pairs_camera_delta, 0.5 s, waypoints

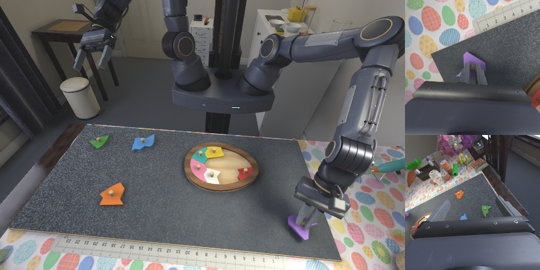R -373 -230 637, -17 96 -23, -92 -7 39, 110. L 281 239 532, -21 87 45, -86 -38 35, 12. Base. Camera 593, 3 -71 -71

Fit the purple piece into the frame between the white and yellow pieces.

R: position x=+0 y=+1 z=+0 rotation rx=+0.0 ry=-0.1 rz=-0.2 | L: position x=-59 y=-72 z=+13 rotation rx=+0.2 ry=-8.0 rz=-8.0 grip=-12 | base forward=+1 left=+0 turn_left=+0.0
